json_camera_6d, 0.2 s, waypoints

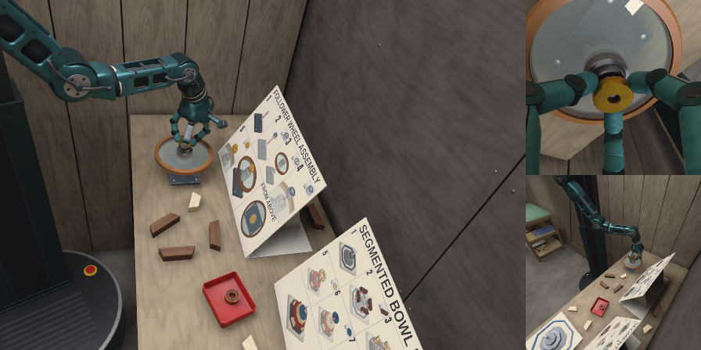R -225 -95 1169, -36 75 56, -80 7 -59, 31, tips 0 -24 152, 20 11 152, -21 12 152. Base. Camera 876, 18 -72 -67
{"arm": {"position": [-0.225, -0.095, 1.169], "rotation": [0.481, 0.661, -0.576, -0.801, 0.065, -0.595], "gripper": 0.031, "thumb": [0.000, -0.024, 0.152], "index": [0.020, 0.011, 0.152], "middle": [-0.021, 0.012, 0.152]}, "base": [0.000, 0.000, 0.000]}

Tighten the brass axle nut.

{"arm": {"position": [-0.225, -0.095, 1.170], "rotation": [0.432, 0.672, -0.601, -0.827, 0.028, -0.562], "gripper": 0.016, "thumb": [0.000, -0.011, 0.147], "index": [0.004, 0.002, 0.144], "middle": [-0.004, 0.002, 0.144]}, "base": [0.000, 0.000, 0.000]}
